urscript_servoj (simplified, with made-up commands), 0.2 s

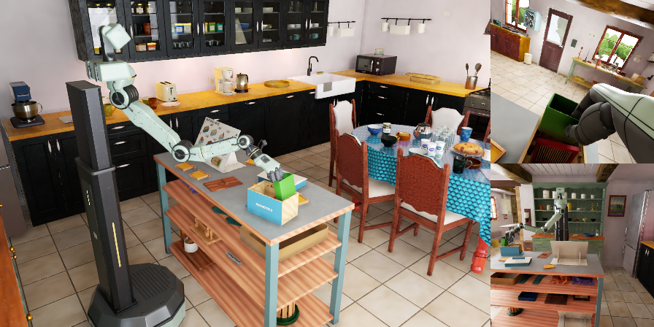R joints 53 42 67 -21 -63 48, 535 -677 196, 28 -20 -94, -8 -98 19, 0, tips 20 48 149, 22 64 150, 8 54 76, -14 52 68. Torso joints 731. Base. Camera -694 -1856 1007, 60 70 -39, 76 -65 -1
servoj([0.9260, 0.7303, 1.1754, -0.3608, -1.0950, 0.8319])
rq_move(255)
set_thumb([0.020, 0.048, 0.149])
set_index([0.022, 0.064, 0.150])
set_middle([0.008, 0.054, 0.076])
set_ring([-0.014, 0.052, 0.068])
set_torso([0.731])
set_base([0.000, 0.000, 0.0000])

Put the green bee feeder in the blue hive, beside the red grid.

servoj([0.9288, 0.7266, 1.1596, -0.3537, -1.0733, 0.8459])
set_thumb([0.021, 0.062, 0.144])
set_index([0.024, 0.050, 0.145])
set_middle([0.008, 0.053, 0.077])
set_ring([-0.014, 0.051, 0.068])
